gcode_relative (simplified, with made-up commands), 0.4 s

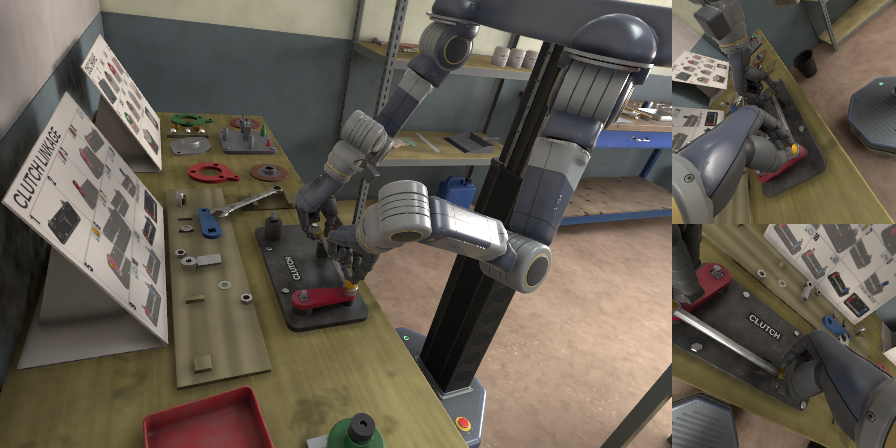R 436 4 44, -21 0 -98, 98 -2 -21, 7, tips 15 29 124, 16 57 124, 7 44 66, -10 41 58, -21 41 52. L 434 184 71, 0 -2 -100, 2 100 -2, 0, tips 15 -41 123, 24 -55 126, 6 -53 122, -10 -41 60, -22 -41 54. Base. Camera 743 694 527, -38 -77 -51, -92 36 15

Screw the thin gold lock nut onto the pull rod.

T1 G91 G1 X1.7 Y0.2 Z-0.6 A0.4 B16.6 C0.1 S0.0
T1 M100 (middle) 0.1 1.2 -2.6
T1 M100 (ring) -0.9 1.4 -1.9
T1 M100 (little) -0.3 0.8 -1.8
T2 G91 G1 X0.0 Y0.0 Z0.0 A0.0 B0.0 C0.0 S0.3
